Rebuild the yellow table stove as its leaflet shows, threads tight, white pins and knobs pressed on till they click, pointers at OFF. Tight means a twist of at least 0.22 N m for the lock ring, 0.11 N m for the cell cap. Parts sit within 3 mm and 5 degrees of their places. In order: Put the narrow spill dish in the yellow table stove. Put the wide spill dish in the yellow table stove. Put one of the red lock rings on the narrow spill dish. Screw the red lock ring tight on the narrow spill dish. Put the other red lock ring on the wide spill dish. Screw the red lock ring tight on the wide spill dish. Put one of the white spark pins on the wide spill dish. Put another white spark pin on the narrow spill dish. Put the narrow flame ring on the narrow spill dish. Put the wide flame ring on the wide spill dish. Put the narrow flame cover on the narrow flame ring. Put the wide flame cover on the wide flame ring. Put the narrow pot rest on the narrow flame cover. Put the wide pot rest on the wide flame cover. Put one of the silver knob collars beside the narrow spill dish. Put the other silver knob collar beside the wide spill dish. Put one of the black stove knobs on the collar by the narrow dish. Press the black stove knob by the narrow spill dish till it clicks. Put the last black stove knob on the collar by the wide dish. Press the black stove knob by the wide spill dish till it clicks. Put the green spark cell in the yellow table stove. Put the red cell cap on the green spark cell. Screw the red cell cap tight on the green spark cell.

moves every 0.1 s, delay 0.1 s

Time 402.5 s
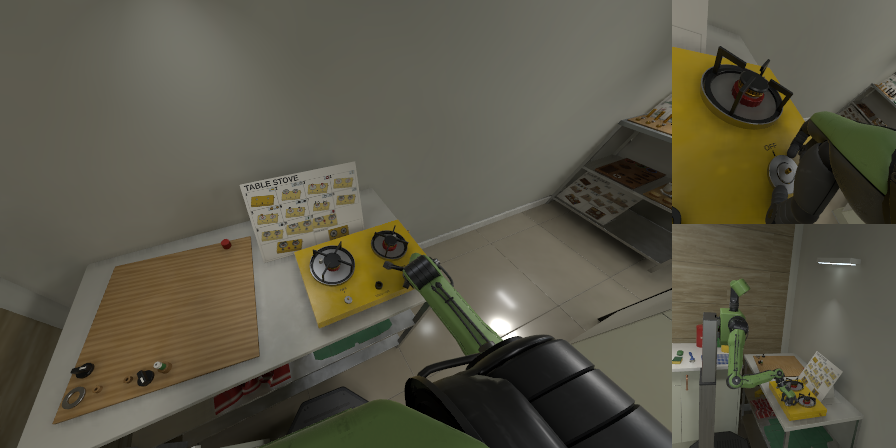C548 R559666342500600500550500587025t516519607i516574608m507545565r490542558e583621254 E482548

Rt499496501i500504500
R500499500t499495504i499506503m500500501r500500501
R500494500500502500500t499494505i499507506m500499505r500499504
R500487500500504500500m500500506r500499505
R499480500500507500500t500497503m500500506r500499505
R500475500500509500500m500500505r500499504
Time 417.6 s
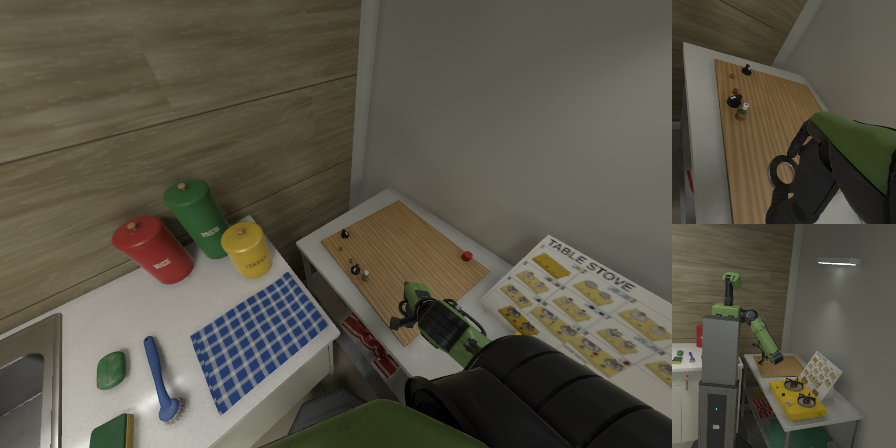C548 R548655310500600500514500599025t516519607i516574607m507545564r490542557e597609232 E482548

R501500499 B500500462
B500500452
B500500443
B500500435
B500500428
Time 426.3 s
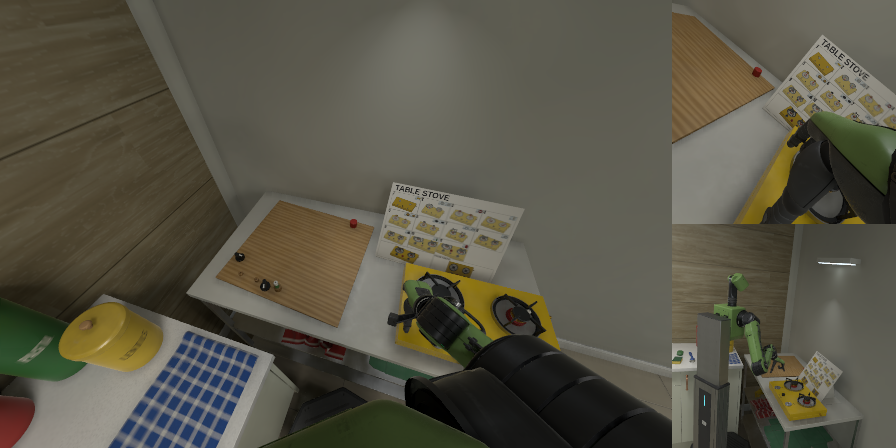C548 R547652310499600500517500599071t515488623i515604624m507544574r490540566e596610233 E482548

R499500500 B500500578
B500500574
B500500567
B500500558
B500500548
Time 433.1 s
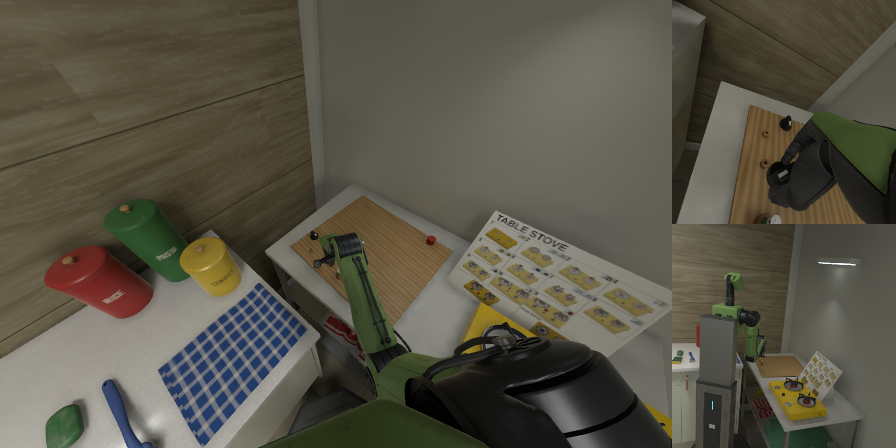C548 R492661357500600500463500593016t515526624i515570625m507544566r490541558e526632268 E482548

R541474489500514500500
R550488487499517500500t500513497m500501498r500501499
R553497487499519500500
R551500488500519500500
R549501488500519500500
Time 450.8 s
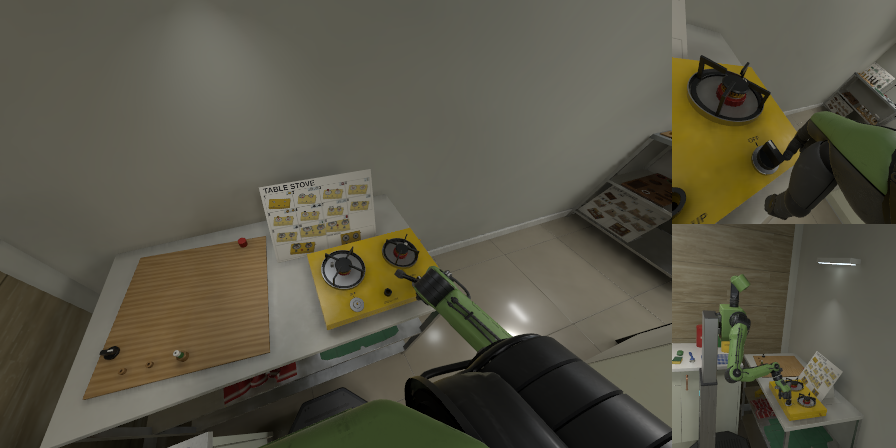C548 R568664329500600500565500576032t515514625i515579625m507544574r490540566e593614248 E482548

R500494504500506500500
R498490503500506500500
R496488502500504500500
R496489502
R497494501
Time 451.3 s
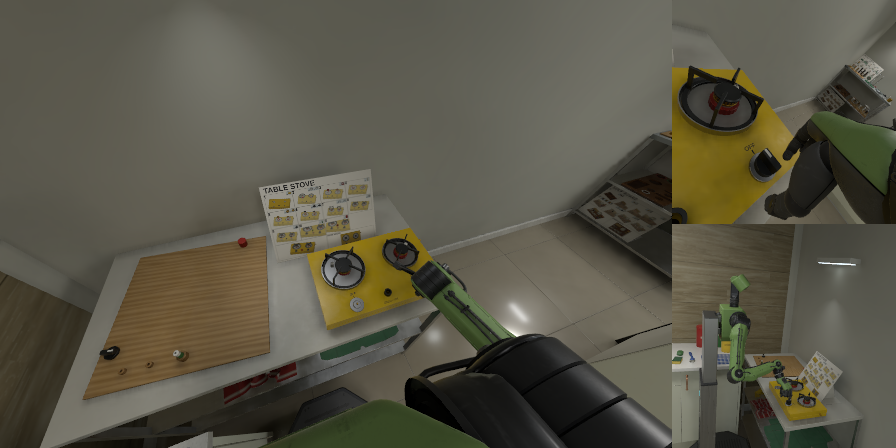C548 R567660331500600500571500570032t515514625i515579625m507544574r490540566e592615251 E482548

hold
hold
hold
R502501504500502500500
R504504507
R503511502500497500500
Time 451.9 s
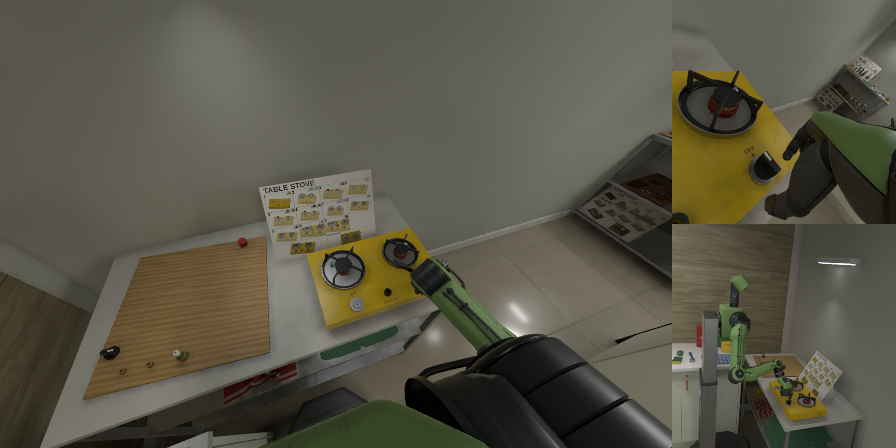C548 R567659332500600500572500569032t515514625i515579625m507544574r490540566e591616252 E482548

R502516493500491500500
R501511490500492500500
R501504493
R499500496501498500500
R498500498
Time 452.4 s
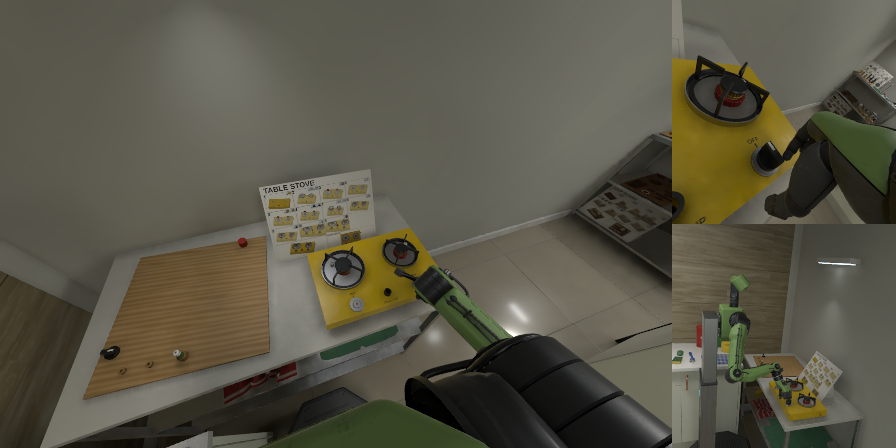C548 R568664330500600500566500575032t515514625i515579625m507544574r490540566e593615249 E482548

R499500498500499500500
hold
hold
hold
R500499503500502500500
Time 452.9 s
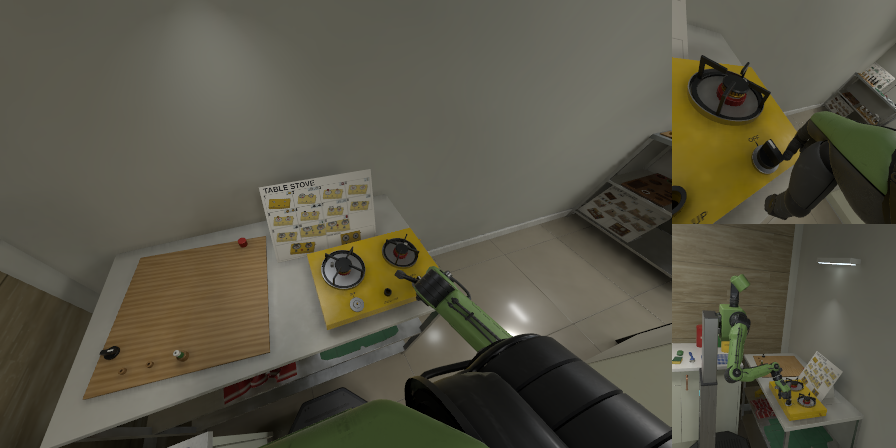C548 R568664329500600500565500576032t515514625i515579625m507544574r490540566e594614248 E482548

R501498505500504500500
R500494504500506500500
R499489502500506500500
R497488502500504500500
R495490503500502500500
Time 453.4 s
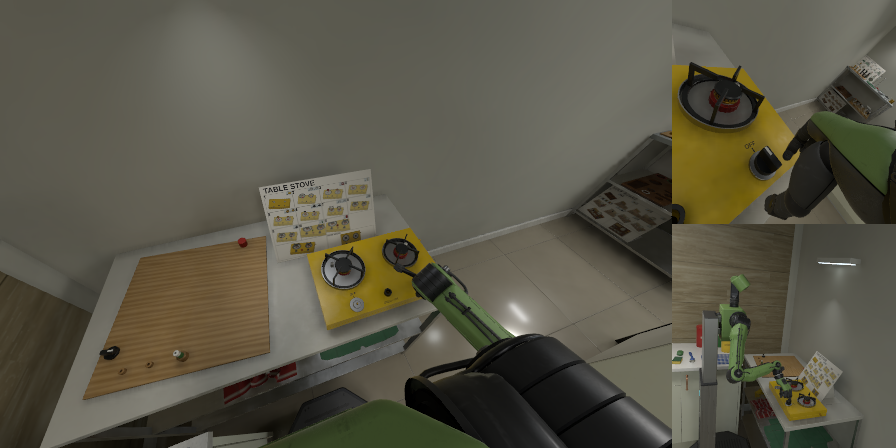C548 R568661330500600500571500571032t515514625i515579625m507544574r490540566e592615250 E482548

R496494502
hold
hold
hold
R502502504500501500500
R504504507500502500500
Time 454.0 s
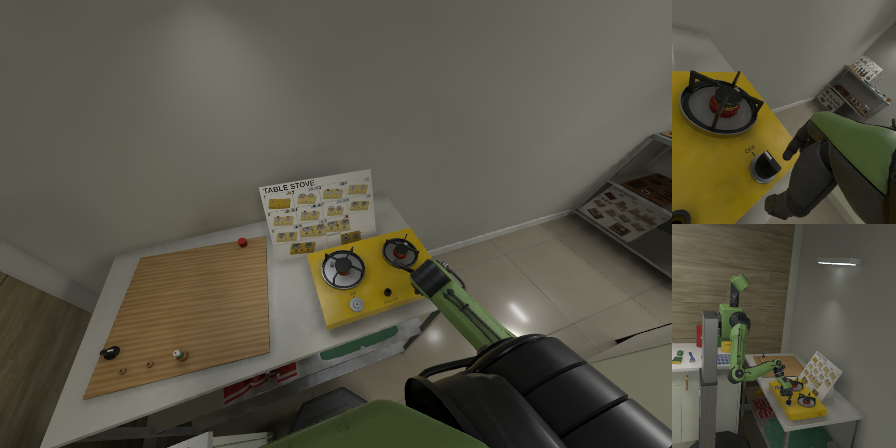C548 R567659331500600500571500570032t515514625i515579625m507544574r490540566e591616251 E482548

R503511501500497500500
R502515493500492500500
R502511490500492500500
R501504493
R499501496500498500500
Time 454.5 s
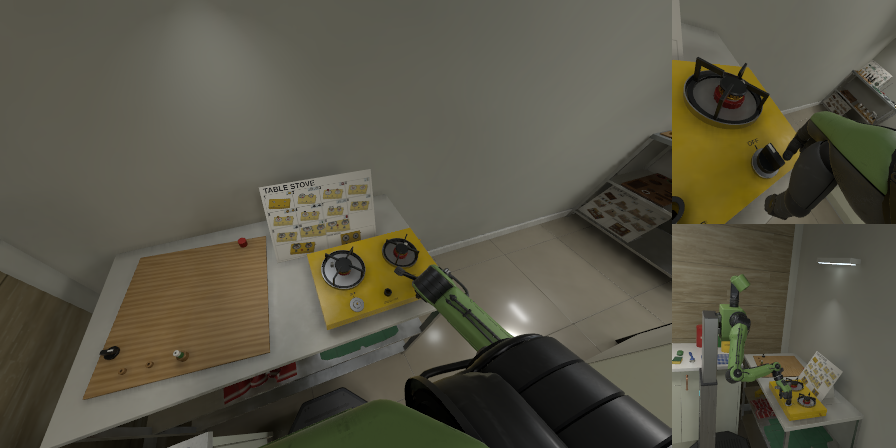C548 R568664330500600500566500575032t515514625i515579625m507544574r490540566e592615249 E482548

R498500498
R499500498500499500500
hold
R500500499
hold
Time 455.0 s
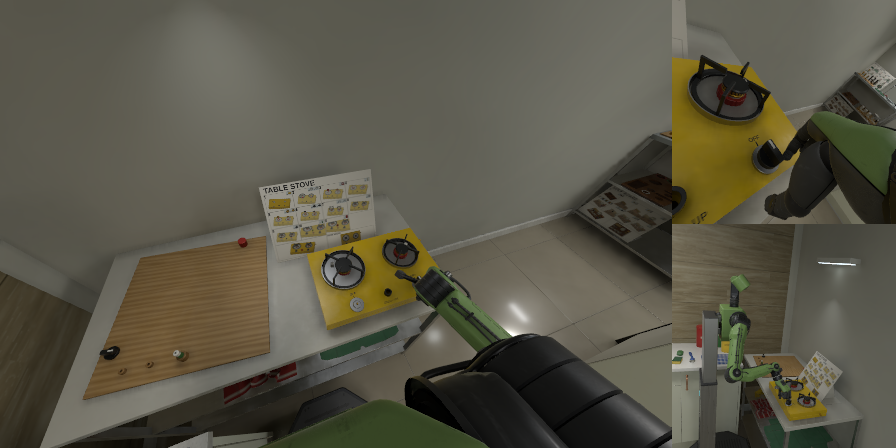C548 R568664329500600500565500576032t515514625i515579625m507544574r490540566e594614247 E482548

hold
R499500500
R499500499500499500500
hold
R500500499
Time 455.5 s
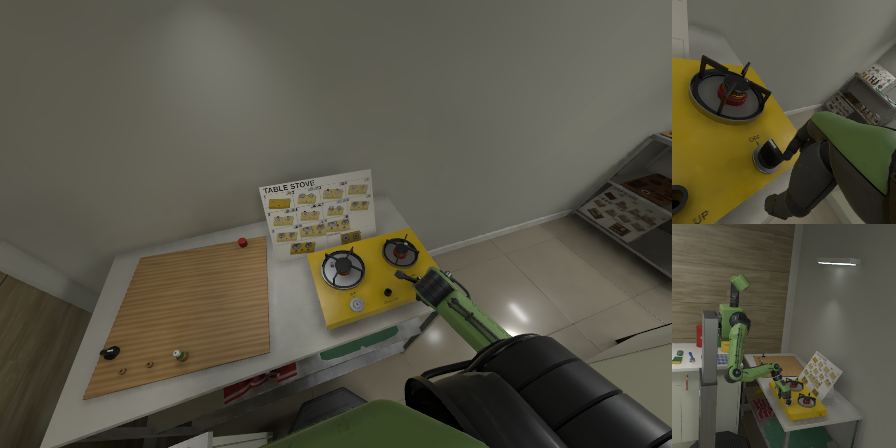C548 R568664329500600500564500577032t515514625i515579625m507544574r490540566e594614247 E482548

hold
hold
R499500499
R499500498500499500500
hold
R500499500500500500500
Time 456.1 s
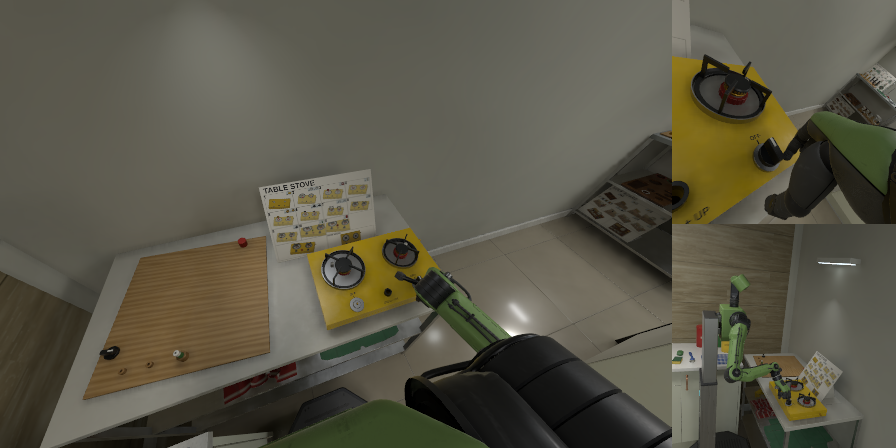C548 R568664328500600500564500577032t515514625i515579625m507544574r490540566e594614247 E482548

R501499503500502500500
R501498505500504500500
R501494504500506500500
R499489502500507500500
R497487503500506500500
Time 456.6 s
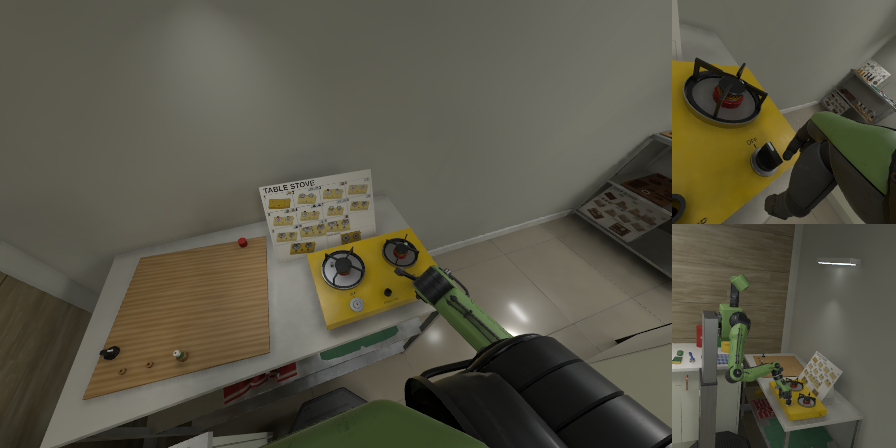C548 R568663329500600500567500574032t515514625i515579625m507544574r490540566e593614248 E482548

R496490505
R497494504
hold
hold
hold
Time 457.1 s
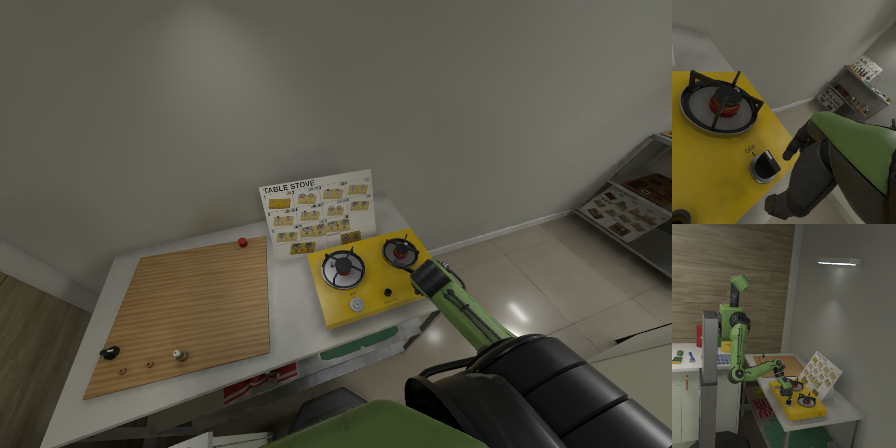C548 R567659331500600500571500570032t515514625i515579625m507544574r490540566e591616251 E482548

R494500500500494500500
R489501500500488500500
R491503499500490500500
R496505499500494500500
R499505499
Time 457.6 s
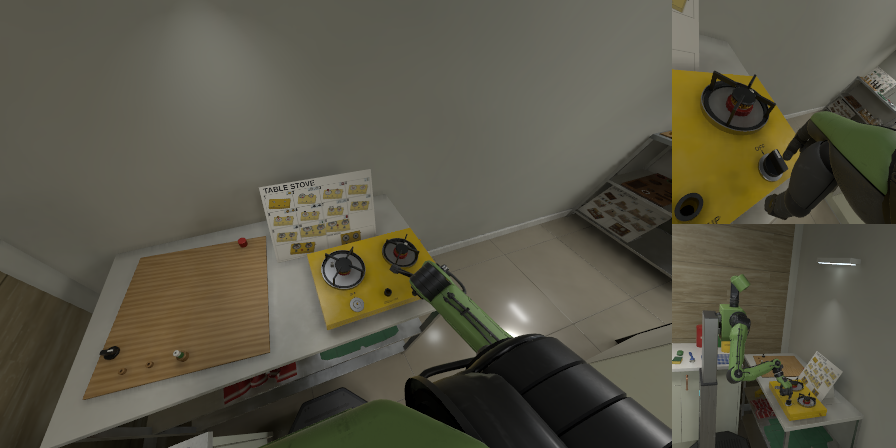C548 R564660331500600500562500578032t515514625i515579625m507544574r490540566e591616250 E482548

R500505499500498500500
R499505499500497500500
R499506498500496500500
R499506497500497500500
Ri501499500
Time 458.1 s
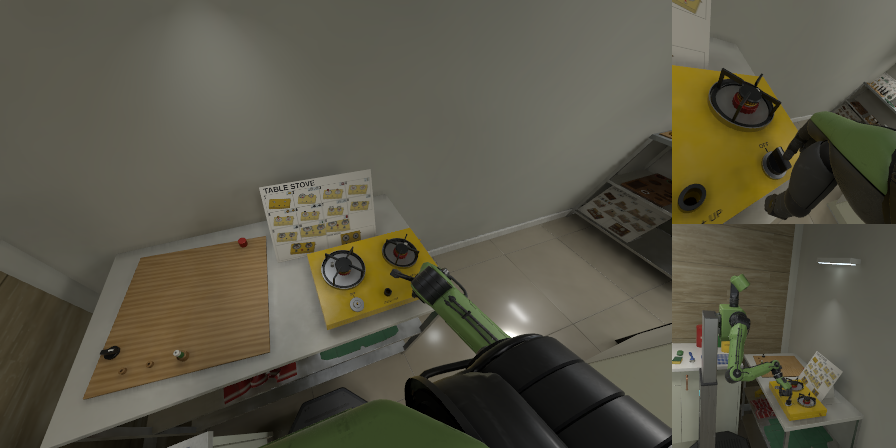C548 R564661331500600501558499582033t515514625i514581625m507544574r490540566e592615249 E482548

R500505500i502497500
hold
R499505499
R498507499499499500500i501497501
R498508499499498500500
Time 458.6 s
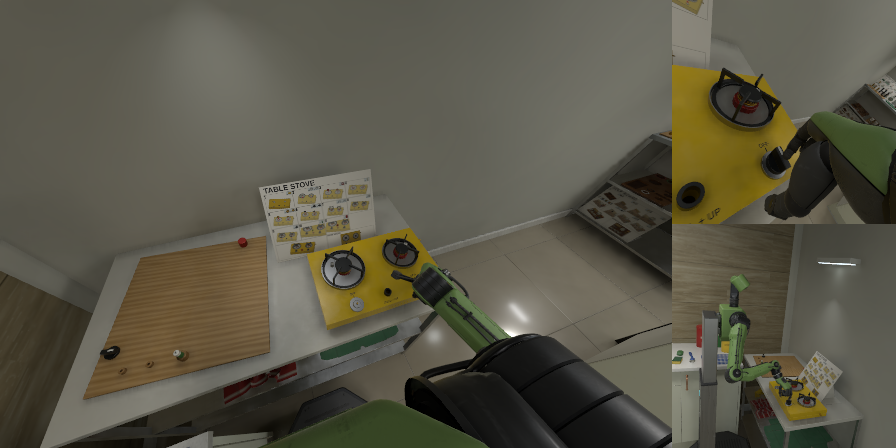C548 R564661330500600501557499582033t515514624i515581625m507544574r490540566e593615248 E482548

R499509498499498500500
R499510498498498500500i501496500
R499511498
hold
R499510498498500501500i502495500
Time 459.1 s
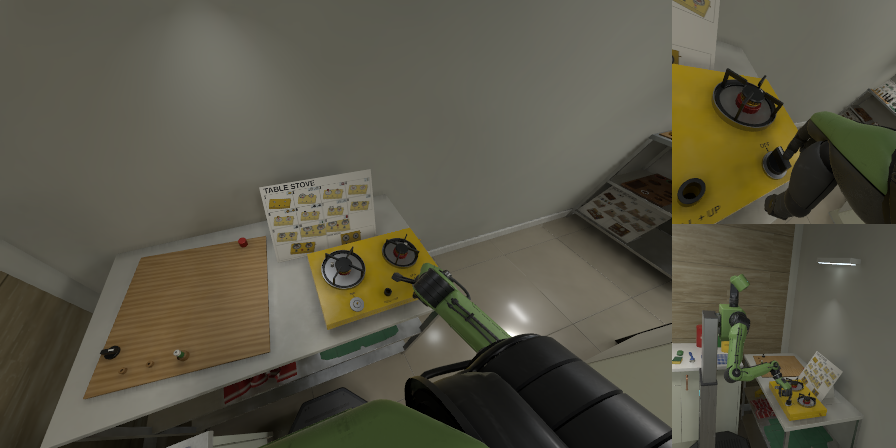C548 R564662331501600502554498584033t515514625i514581625m507544574r490540566e594614248 E482548

R498510498
hold
R497509499497501501500i502495501
R498503500497505501500i502494501
R498496502497509501500
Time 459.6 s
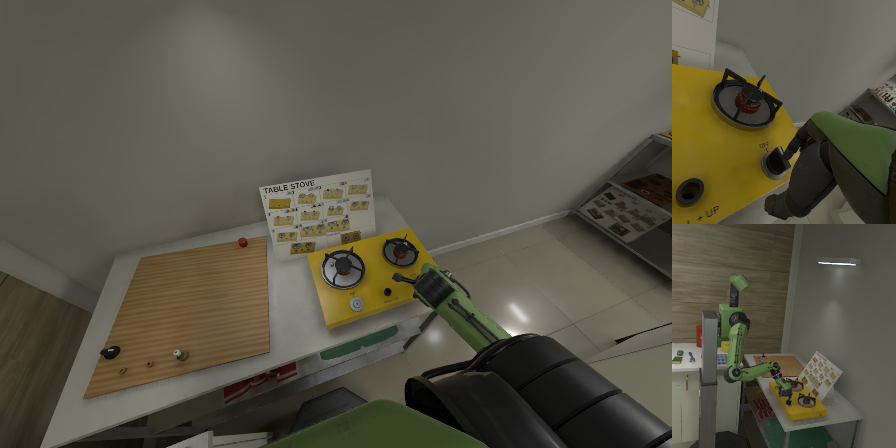C548 R564662331501600502554498584033t515514624i515580625m507544574r490540566e594614248 E482548

R497490502498511501500
R497484501499511501500i500501500
R499479499500512500500i499504500
R500478499500512500500
R500485500500508500500
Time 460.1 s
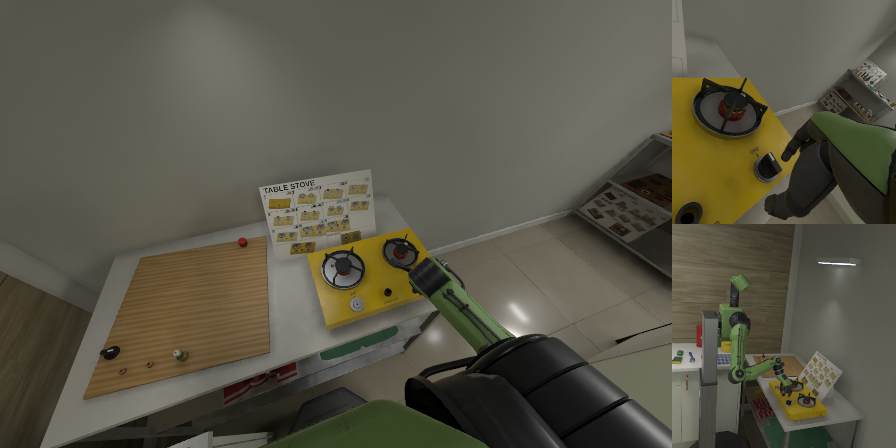C548 R564654331500600501570500571031t515514625i516578626m507544574r490540566e590616252 E482548

hold
hold
hold
R500500500
B500500503
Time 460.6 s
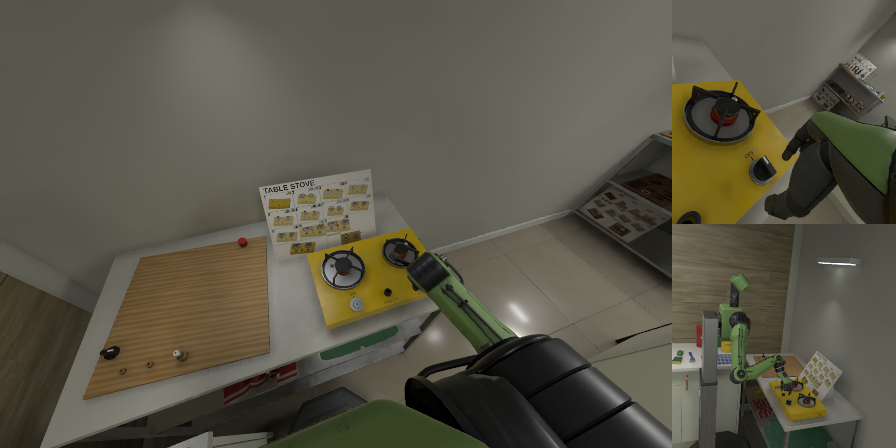C548 R564652330500600500574500568032t515514625i516579626m507544574r490540566e589617254 E482548

B500500510
B500500519
B500500528
R499500501 B500500535
B500500543
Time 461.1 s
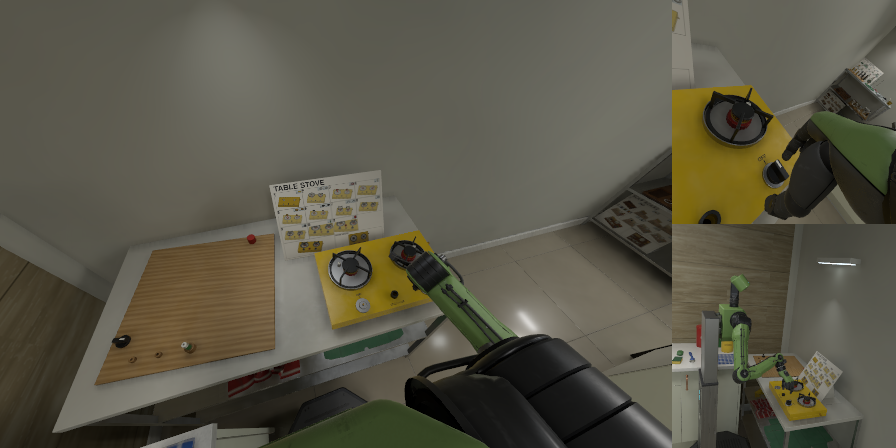C548 R564652331500600500574500568032t515514625i516579626m507544574r490540566e590617253 E482548

B500500550
R499500500 B500500557
B500500562
B500500568
R499499500 B500500572
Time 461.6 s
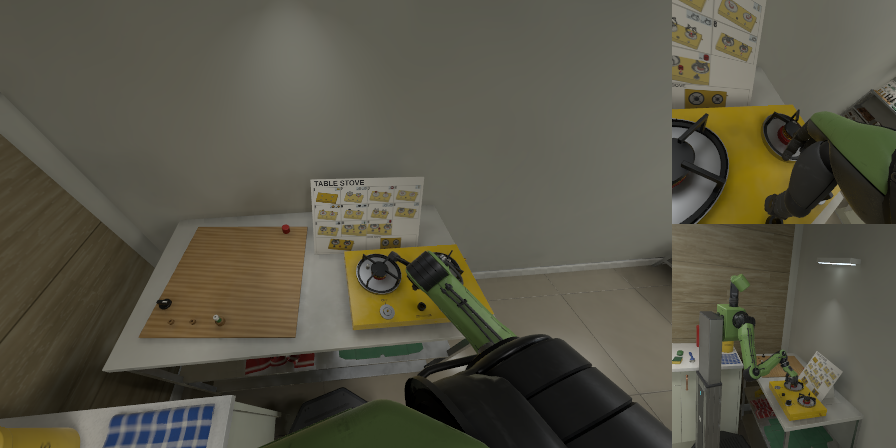C548 R563652331500600500574500568032t515514625i516579626m507544574r490540566e590617252 E482548

B500500577
B500500581
B500500584
B500500586
B500500587
